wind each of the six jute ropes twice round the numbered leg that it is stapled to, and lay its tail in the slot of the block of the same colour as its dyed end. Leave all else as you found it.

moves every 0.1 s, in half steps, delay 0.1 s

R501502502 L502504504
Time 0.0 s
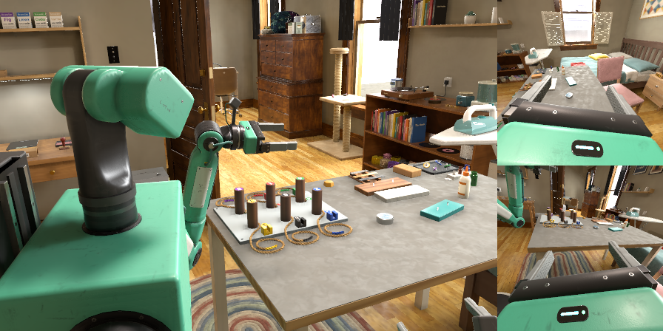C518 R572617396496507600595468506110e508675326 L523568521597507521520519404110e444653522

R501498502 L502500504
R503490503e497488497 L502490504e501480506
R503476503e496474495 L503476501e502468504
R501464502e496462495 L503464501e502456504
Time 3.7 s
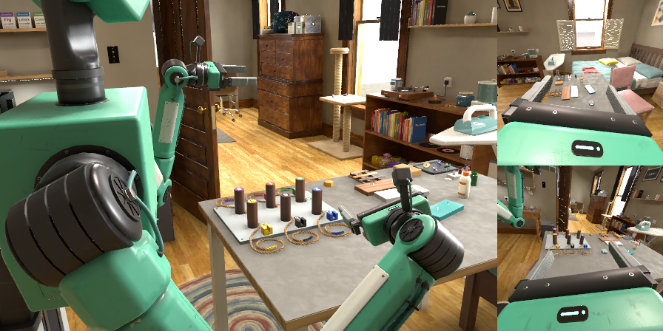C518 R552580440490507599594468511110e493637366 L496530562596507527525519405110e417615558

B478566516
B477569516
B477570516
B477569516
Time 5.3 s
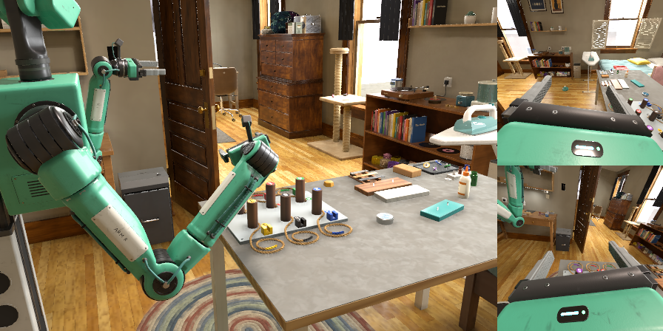C518 R487579551474507596591468527110e442637467 L411530662590507542540519411110e335614645

B498512503
B501505501
hold
hold
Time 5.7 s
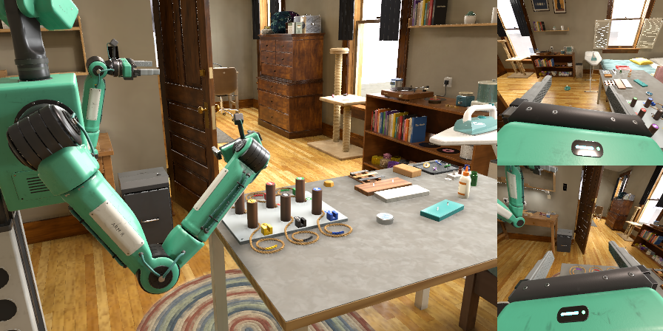C518 R483579557473507596591468528110e438637473 L406530667590507543541519411110e330614650

hold
hold
hold
hold
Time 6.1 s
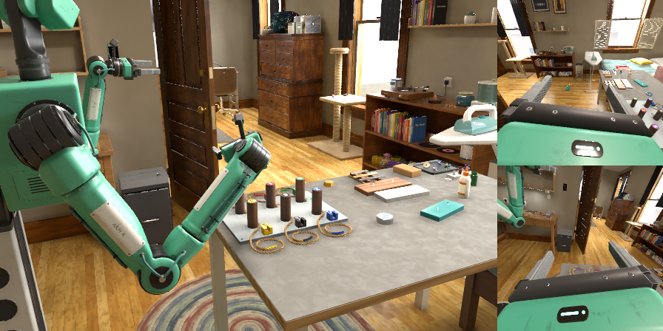C518 R483579557473507596591468528110e438637473 L406530667590507543541519411110e330614650

hold
hold
R526518489495510504500 L525522493499502503500
R549534477491520508500 L546546486496506506500
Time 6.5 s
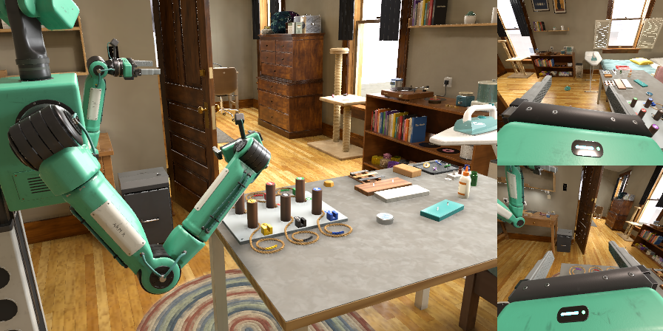C518 R484580557474507596591468527110e438637473 L407531667590507543541519411110e330614650

R565544468488526512500 L564562481495508509500
R568546466488530512500 L574572479494508511500
R569548464486530513500 L578578479495510513500
R567548464486530513500 L578580479495510513500
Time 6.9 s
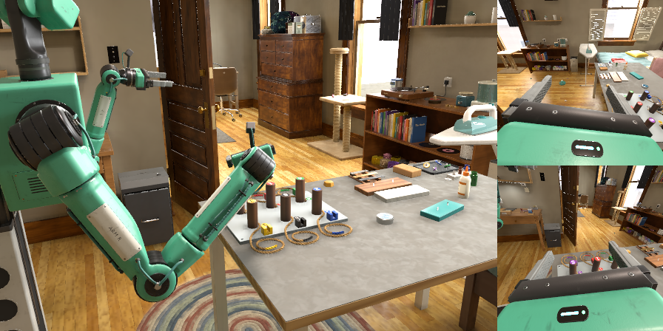C518 R497588550493515599597478511110e437638467 L420544663591515538535518408110e331618646

R569548464486530513500 L579580477494510511500
R569548464486530513460 L579578477492510512500
R569550464486530513460e492504486 L579578477492510512500
R568550462486532513460 L578578479494510511500
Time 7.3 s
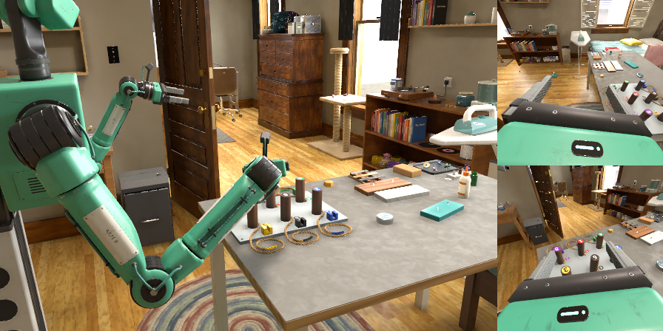C518 R511598542512525596599487491089e437639462 L437560659592525530526517405110e333622643

R568550462486532513460 L577580477494510511500
R567550464486530513463 L577578477494510511500
R568552466486530513500 L576578478492510512500
R567556469486530513500 L576578478492510512460
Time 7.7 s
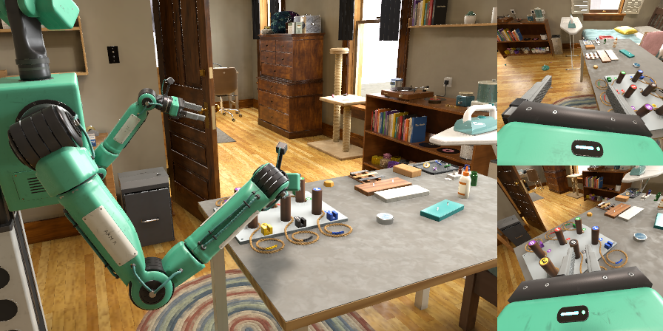C518 R525608535530537588595494470023e437639460 L453576654592534522518514403110e339625640

R564558472486530513500 L576580478494510511460
R562560477486530513500 L576578478494508511460
R561562485486530513500 L576578480495508513460
R560566492486532513500 L576578480495510513467
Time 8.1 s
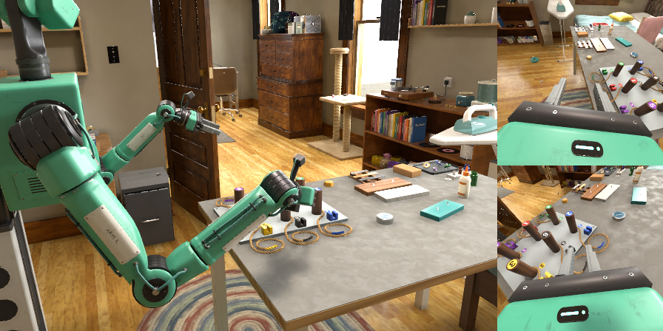C518 R538620529544549576587499450023e438638461 L469593649590542514510511401045e347628638

R555568500485530511500 L576580480492510512500
R547566508487528510500 L574580479492510512500
R536556513492518508500 L572580480494510511500
R524544516497508503500 L571580482494508511500
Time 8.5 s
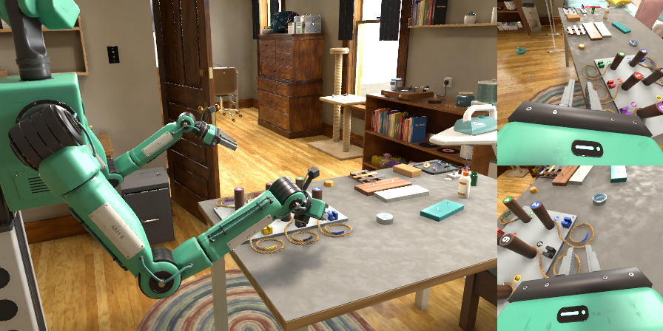C518 R549633529554559560574500433023e440637468 L485609645586551504501507400022e358629635

R513526510498502501500 L572582484494508511500e548506479
L568582486494508511500
R504504498 L562582488493508509500
L558576492495506509500
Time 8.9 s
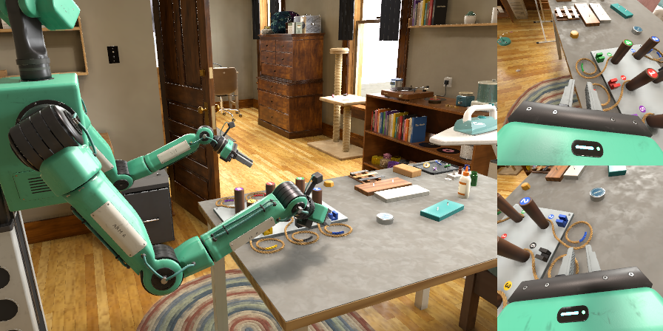C518 R551638531554560559573500432023e441636470 L500626641581558496494502400022e369629631

L546562495498504505500
L532544499
L517524499
L506510499
